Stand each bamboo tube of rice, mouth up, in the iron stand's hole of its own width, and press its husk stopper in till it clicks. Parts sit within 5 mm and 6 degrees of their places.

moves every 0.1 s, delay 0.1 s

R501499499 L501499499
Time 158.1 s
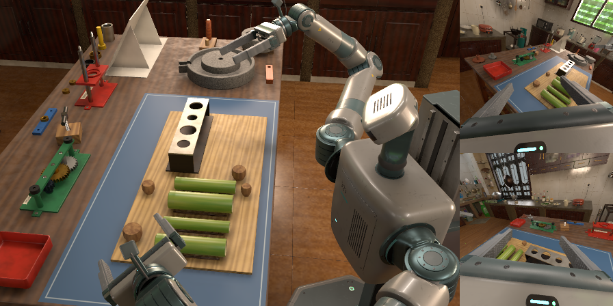C537 R495662578413531463469525592128e617695620 L448678406462539584576461552128e527715333

B499496496
B495487487
B491475475
B486463463
B482454453
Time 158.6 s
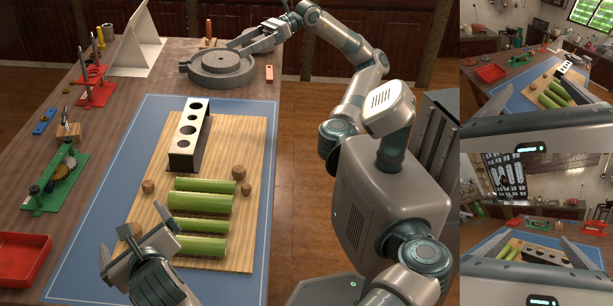C537 R502661590411531468475524594128e624694625 L445678421467539586578461548128e523715342

B479447446
R502499501 B477444442
B476443440
B477445442
B480449447
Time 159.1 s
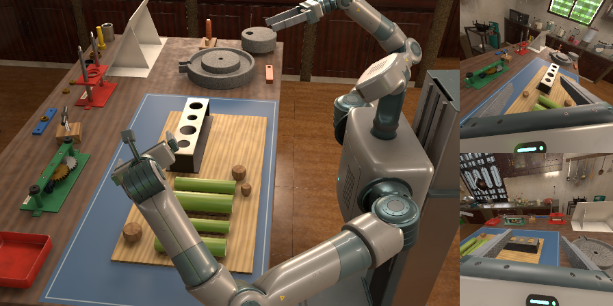C537 R536662642406531487495525597128e661695648 L445678489486539591587461530128e504715392

B483456454
B487466464
B491478476
B496490489
L500500496
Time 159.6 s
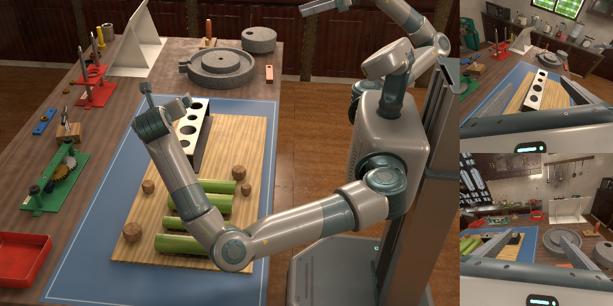C537 R564662671405531500508525597128e691694661 L453678531498539592590461518128e497715431

hold
hold
hold
hold
hold
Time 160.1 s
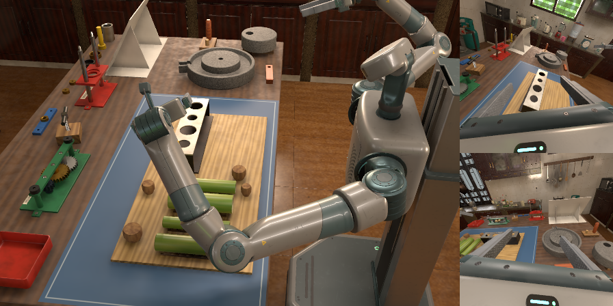C537 R563662670405531500508525597128e692694661 L452678531498539592590461518128e496715432

hold
L504503491500499500460
L508508482498498499460
L514516467494493498460
L517524454490487496476
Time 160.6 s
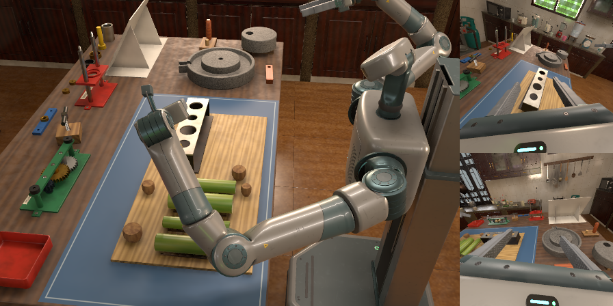C537 R563662671405531500508525597128e692694661 L454680527497540591590461520088e498716430

L519529446484480494500
L520531443480476493500
L520531442478473492500
L519531442478472492500
L520531441477472491500
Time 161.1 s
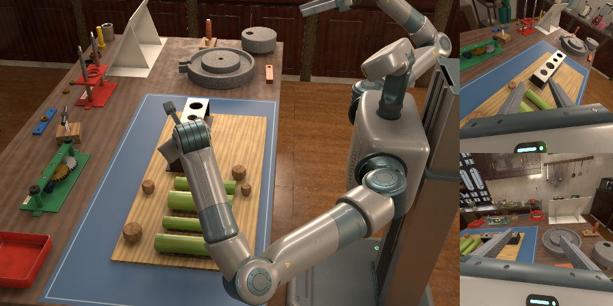C537 R563661670405531500508525597128e692694661 L462693505474563573573463557064e509714409

L520531440477472491500
L521531440477472491500
L522531440477472492500e521472478
L523531439477472492500e525466476
L524533439478473492500e528464476
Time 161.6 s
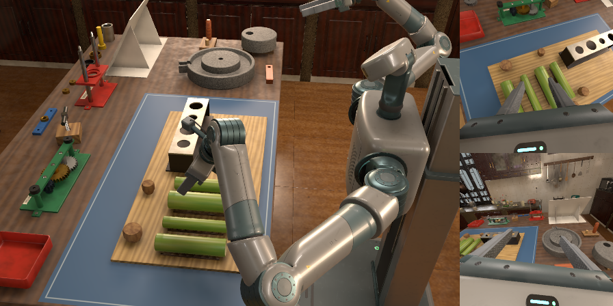C537 R563661670405531500508525597128e692694661 L470707479460586533537482591064e518704396

L522538443483479493500e534475472
L519542450488486495500e535492471
L512541465494492497500
L505535481
L501522493
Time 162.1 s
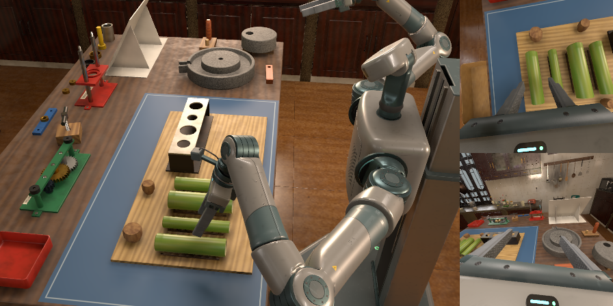C537 R563661670405531500508525597128e692694661 L477722459462592505513499599064e532696384

hold
L501502500
L501500500
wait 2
L499509500
L498520500
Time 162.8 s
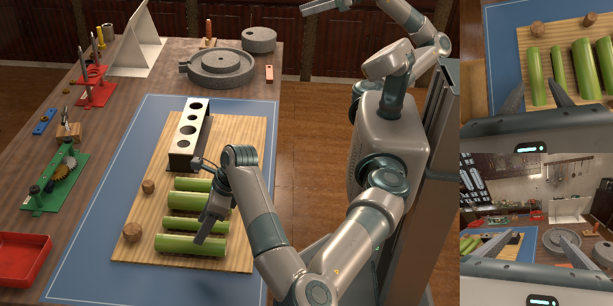C537 R563661670405531500508525597128e692694661 L477728457463593504512500599064e534698383

L496531500500501500500
L496535500
L496531500
L498524500500500500500
L499514500
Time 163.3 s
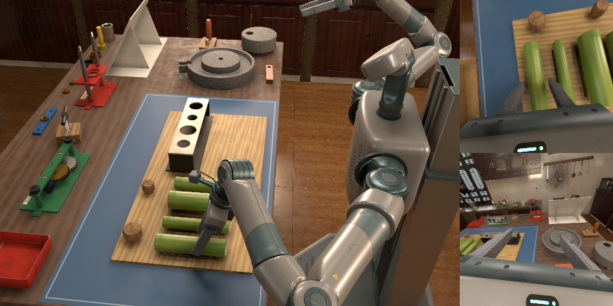C537 R563661670405531500508525597128e692694661 L476740457463593505512500599064e535703381

L500506500
hold
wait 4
L501498500
hold
hold
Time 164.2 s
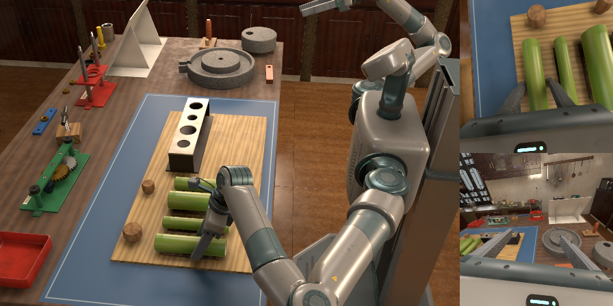C537 R563661670405531500508525597128e692694661 L475744457463593505512500599064e536705381

hold
L501499499500500500460
L501499499500500500460
L501499499500500500460
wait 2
L501499500500500500460
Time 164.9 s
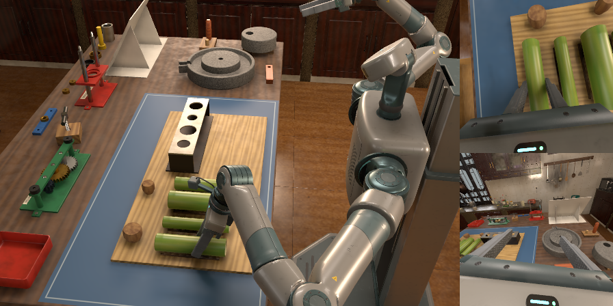C537 R563661670405531500508525597128e692694661 L475743457463593505512500599046e536705381

L501499500500500500490
L501499500500500500490
L501499500500500500490
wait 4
L501491500
L500481501
L500464504499501501500
L500450511497504502500e482477515
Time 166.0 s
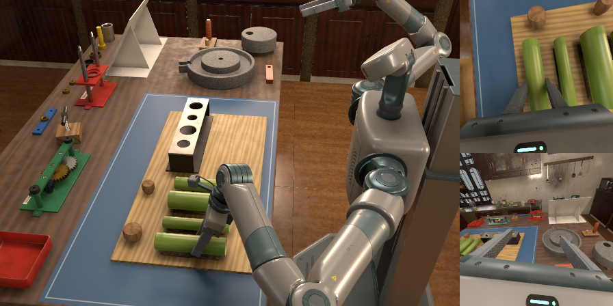C537 R563661670405531500508525597128e692694661 L475741457464593504512500599046e535704382

L499445526491509505500e467470529
L496448541485516507500e455464544
L495457552477523510500e455449552
L494464556472529512500e464435555
L494470555469532514500e478424553
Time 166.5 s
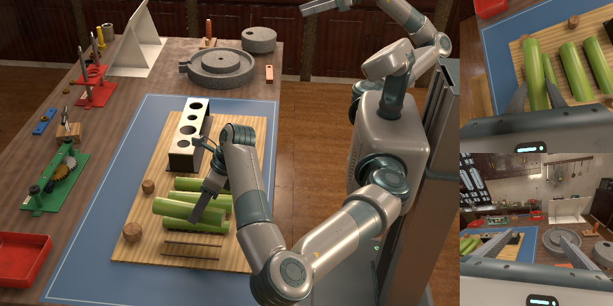C537 R563661670405531500508525597128e692694661 L474723467459591499524513596046e521691395

L494473552469533514500e489423553
L494475551469534514500e494430554
L494477552469534513500e496439555
L494478553469534513500e494453556
L494479554469533514500e493464555
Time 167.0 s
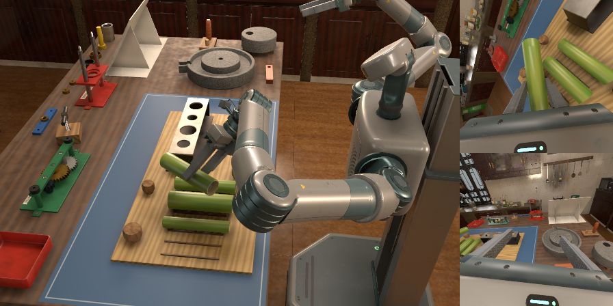C537 R563661670405531500508525597128e692694661 L471710493435574484558562553046e514660419

L494479555469533514500e494473552
L494480556469534514500e496478548
L495480557469534514500e499480543
L496481558469534514500
L496482559469533514500
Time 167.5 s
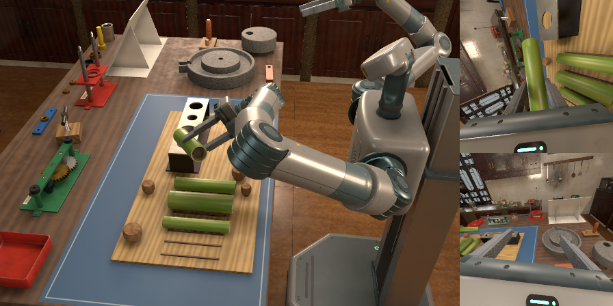C537 R563662671405531500508525597128e692694661 L467702518415552492553584486046e512647442

L497483560468533513500
L497484560468533513500e500492525
L498485560469534513500e502493520
L498486560469534514500e503492516
L499487561469534514500e506490515
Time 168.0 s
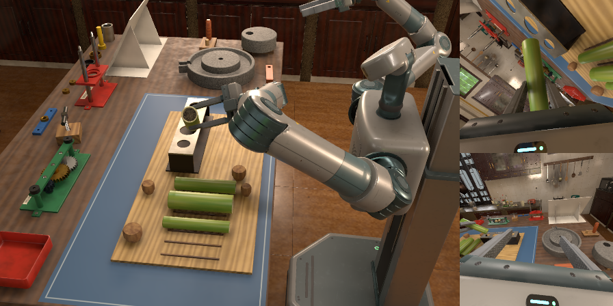C537 R563662671405531500508525597128e692694661 L466695544408536516515569430046e513641455

L499488561469534514500e507489515
L500489562469534513500e509488515
L500489565470533513500e510487521
L500491568471531512500e511486530
L500491572476526511500e510488542
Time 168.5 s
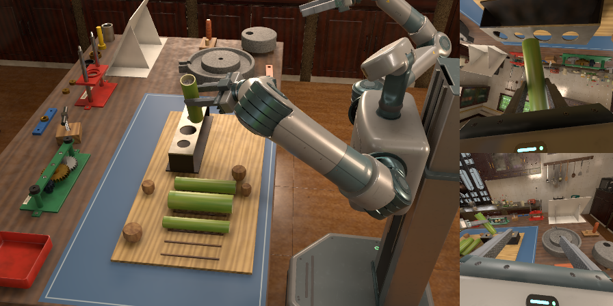C537 R563662670405531500508525597128e692694661 L465692569415532542468532411046e516636463

L499492574482520508500e509492552
L499495572490512505500e506500559
L498500567496506502500e503507560
L498507552e499513550
L499511536e496515536
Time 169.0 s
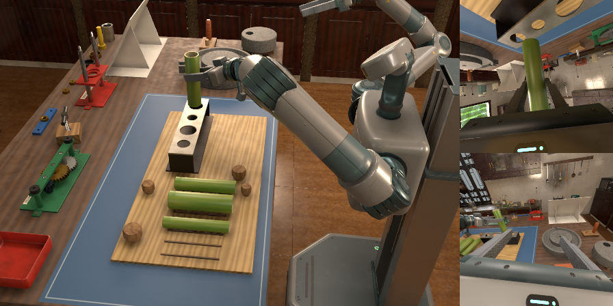C537 R563662671405531500508525597128e692694661 L464690603427538557438499422046e520633485

L499509518e496511520
hold
hold
hold
hold
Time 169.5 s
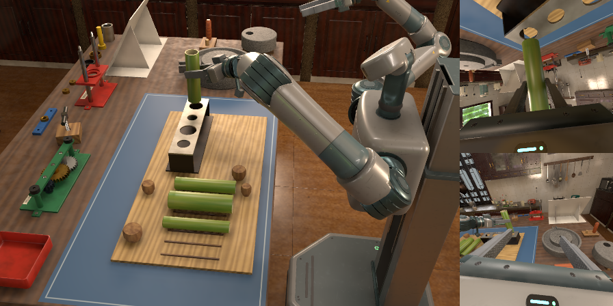C537 R563662670405531500508525597128e692694661 L464694613428538558437500422046e519637494

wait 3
L501498498
hold
hold
L503501497
L505505497
L505510497500500501500
L503512498
L501512499
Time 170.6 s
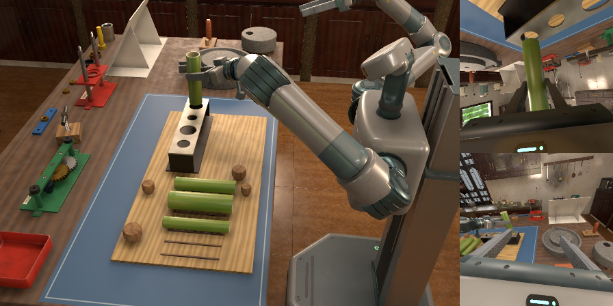C537 R563662670405531500508525597128e692694661 L465696612427537558438500422046e518638494

L501511499
L501512499
L501515499
L501521499
L501526499
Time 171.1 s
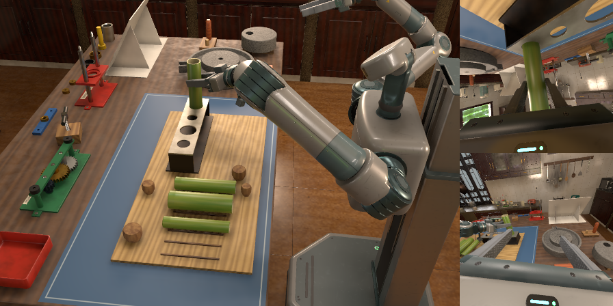C537 R563662670405531500508525597128e692694661 L465703612427537558438499422046e516641496

L501528499500500500500
L501527499
L501523498e493513506
L501518498
L501511499
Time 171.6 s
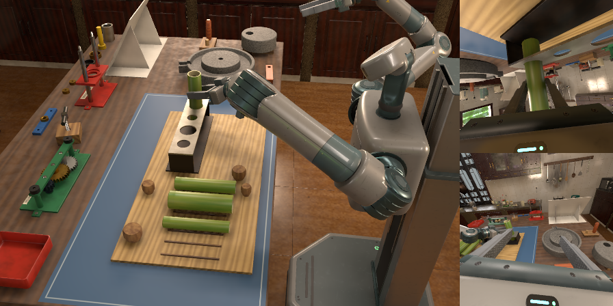C537 R563662670405531500508525597128e692694661 L465715612427538558438499422046e511649498

L501506499
L501502499
hold
hold
hold
L501498498500500500510
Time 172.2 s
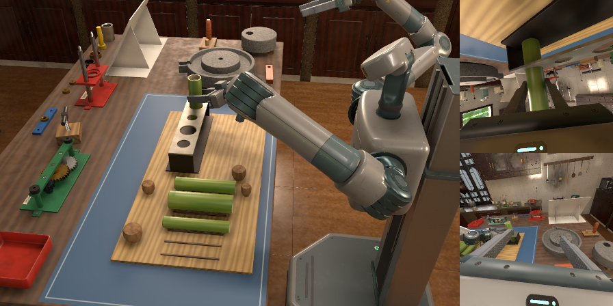C537 R563662670405531500508525597128e692694661 L465718612428538558438499422046e510651499

L502498498
hold
hold
hold
hold
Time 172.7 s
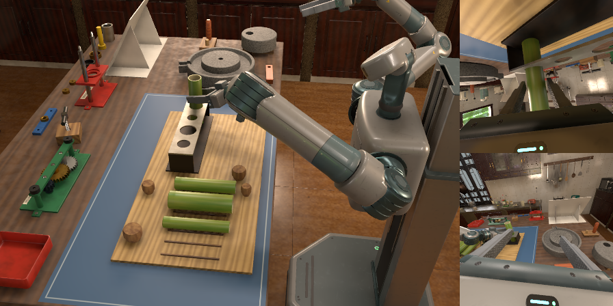C537 R563662670405531500508525597128e692694661 L465717612428538558438499422056e510650499

hold
L507495494
L514490487
L524483473503497499500
L530479460507493497500
L527480447515485494500
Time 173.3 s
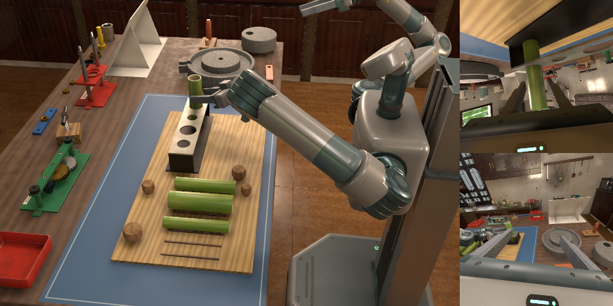C537 R563662671405531500508525597128e692694661 L470714607427537557439501421056e511648496

L520484438523476491500e496497475
L511491437529470488500e492507483
L506495440531467487500
L503498443532466487500
L502499444533465487500
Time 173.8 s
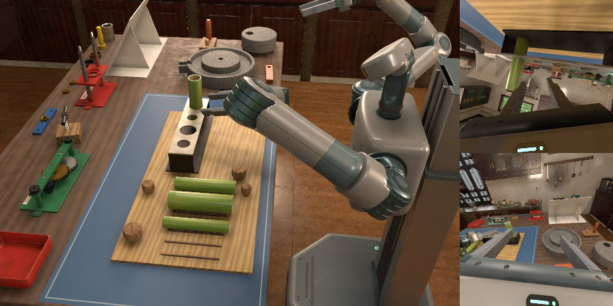C537 R563662670405531500508525597128e692694661 L477709582414532540474539412056e509647485

L501500443533464487500e487518495
L501501444533464487500e497502495
L501503444533465487500e512480494
L503503445533465487500e519469490
L503503445533465486500e520469484
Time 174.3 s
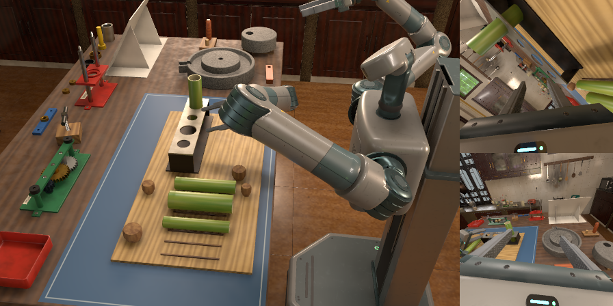C537 R563662670405531500508525597128e692694661 L477710558408538510526577442056e507650482

L504504445532465486500e509483475
L504505446532465486500e508487468
L504505447532465486500e505493461
L505505448533465486500e502499454
L506505449533465487500
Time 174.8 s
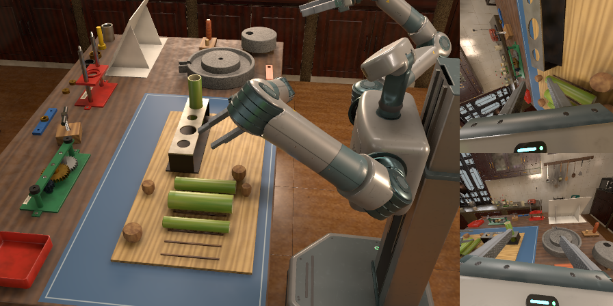C537 R563662670405531500508525597128e692694661 L478712535419558488558582505056e512641470

L506506450532466487500
L506506451532466487500
L506506452532466486500
L506505453532466486500e508522430
L506506452532466486500e514525427
